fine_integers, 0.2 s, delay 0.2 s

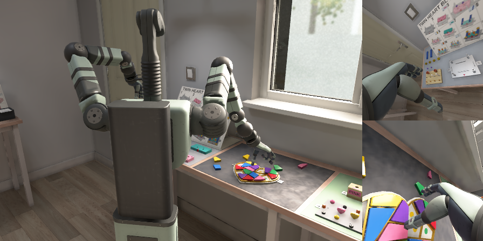R 358 -432 49, 0 0 -100, 29 -96 0, 76, tips 12 -5 105, 20 84 105, 5 84 105, -8 34 55. L 524 203 307, 0 0 -100, -100 0 0, 81, tips 13 10 103, 18 -89 104, 3 -89 105, -11 -90 102. Base. Camera -914 -262 661, 94 16 -31, 16 -99 -2
35821,-43217,4875,31061,4634,-72,7613,1238,-490,10471,1970,8387,10537,508,8377,10507,-834,3353,5514,52388,20329,30741,22206,-22204,-14,8060,1260,1028,10332,1776,-8899,10427,336,-8948,10526,-1057,-9013,10209,0,0,0

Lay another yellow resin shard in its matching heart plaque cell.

36576,-41792,5763,31230,3412,-94,7253,1238,-190,10471,1970,8187,10537,508,8177,10507,-832,3353,5524,52407,20254,30738,22210,-22209,-10,8060,1260,1028,10332,1776,-8899,10427,337,-8948,10526,-1057,-9013,10209,-10,-7,-1
